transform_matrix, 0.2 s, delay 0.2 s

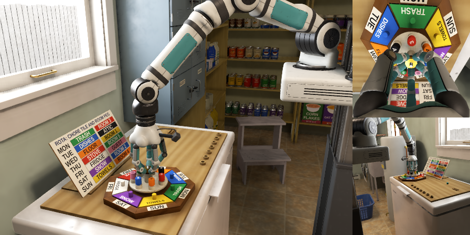R 544 420 98, 0 0 -100, 82 57 0, 22, tips 0 -21 146, 18 -6 147, 10 15 146, -11 15 146, -18 -6 146. Base. Camera 162 1226 568, 31 -89 -32, -94 -33 -1
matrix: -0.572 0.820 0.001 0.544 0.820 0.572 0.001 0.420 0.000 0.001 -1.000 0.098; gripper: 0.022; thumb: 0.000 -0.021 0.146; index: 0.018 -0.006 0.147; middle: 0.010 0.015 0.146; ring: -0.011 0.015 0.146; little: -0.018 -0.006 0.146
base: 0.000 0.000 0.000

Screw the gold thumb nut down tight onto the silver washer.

matrix: 0.239 0.971 0.001 0.543 0.971 -0.239 -0.002 0.420 -0.002 0.001 -1.000 0.096; gripper: 0.007; thumb: 0.000 -0.013 0.142; index: 0.004 -0.001 0.139; middle: 0.003 0.003 0.139; ring: -0.005 0.004 0.139; little: -0.004 0.000 0.138
